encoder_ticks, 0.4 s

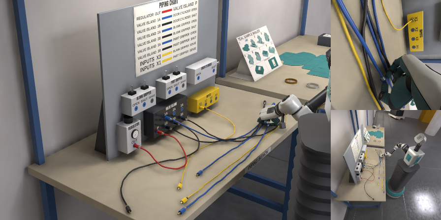R joints -49 58 101 -22 -45 64, 234 -573 5, -11 -58 -81, 98 -19 0, 3, tips 18 33 106, 18 59 108, 6 44 66, -9 40 59, -21 40 53. Torso joints 414. Base. Camera 318 1480 963, 19 -90 -40, -98 -20 -1
1493,2710,3197,1796,1532,2771,3,18,33,106,18,59,108,6,44,66,-9,40,59,-21,40,53,414,0,0,2048

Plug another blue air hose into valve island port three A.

1465,2788,3170,1806,1575,2828,0,19,40,103,19,52,104,6,44,63,-10,42,57,-21,41,51,414,0,0,2048
